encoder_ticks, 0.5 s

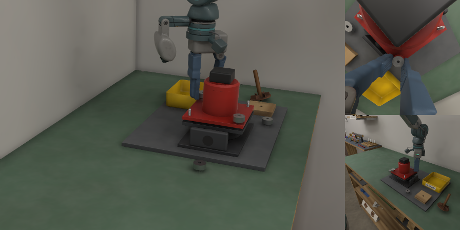R joints -6 48 84 1 48 44, 664 72 89, 0 1 -100, 62 79 1, 24. Torso joints 256. Camera 40 1086 488, 53 -77 -36, -82 -58 4
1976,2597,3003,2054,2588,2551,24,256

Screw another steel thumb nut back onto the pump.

1982,2601,2993,2049,2595,2847,39,256
